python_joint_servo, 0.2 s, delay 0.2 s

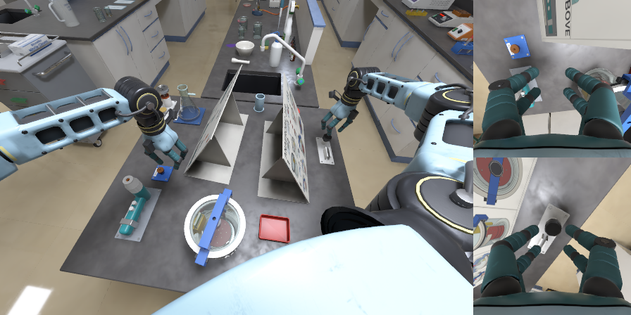R joints 80 78 -101 57 -80 72 -107, 414 -632 1005, 0 1 -100, -10 -100 -1, 38, tips 18 -27 131, 19 27 131, -19 27 131, -19 -27 131. L joints 97 13 -103 81 -82 80 -68, 489 4 1095, 0 0 -100, -71 -71 0, 38, tips 18 27 131, 19 -27 131, -19 -27 131, -19 27 131. Torso joints 853. Base. Camera 119 -36 1542, 52 -26 -82, -45 -89 0
right.servo_j([1.388, 1.354, -1.756, 0.993, -1.392, 1.250, -1.861])
right.gripper.move(0.038)
right.move_thumb(0.018, -0.027, 0.131)
right.move_index(0.019, 0.027, 0.131)
right.move_middle(-0.019, 0.027, 0.131)
right.move_ring(-0.019, -0.027, 0.131)
left.servo_j([1.686, 0.229, -1.795, 1.420, -1.427, 1.391, -1.190])
left.gripper.move(0.038)
left.move_thumb(0.018, 0.027, 0.131)
left.move_index(0.019, -0.027, 0.131)
left.move_middle(-0.019, -0.027, 0.131)
left.move_ring(-0.019, 0.027, 0.131)
torso.move(0.853)
base.move(0.000, 0.000, 0.000)

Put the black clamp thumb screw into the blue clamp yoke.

right.servo_j([1.345, 1.329, -1.767, 0.963, -1.374, 1.198, -1.846])
right.move_thumb(0.019, -0.027, 0.131)
left.move_ring(-0.019, 0.028, 0.131)
